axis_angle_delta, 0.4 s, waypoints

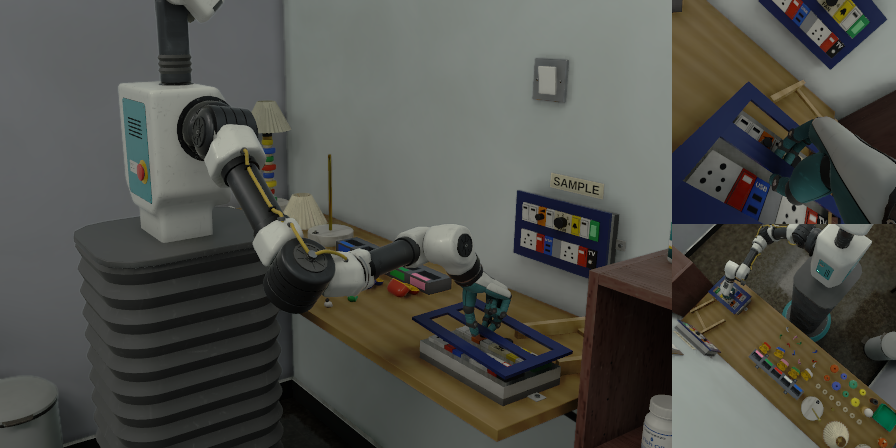R 427 -448 84, 0 0 -100, 100 0 0, 18, tips 16 31 124, 24 63 125, 7 63 125, -10 43 56, -22 42 51. Base. Camera -551 -1439 682, 52 81 -27, 84 -54 -1

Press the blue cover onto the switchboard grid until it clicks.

position: -0.1 -0.1 -0.9; rotation: -0.97 0.26 -0.01 4.2; gripper: 0.3; thumb: 0.1 1.5 -0.4; index: -0.1 -0.8 -0.2; middle: -0.1 -0.6 -0.2; ring: 0.1 -0.1 0.1; little: 0.0 0.0 0.0
base: 0.0 0.0 0.0
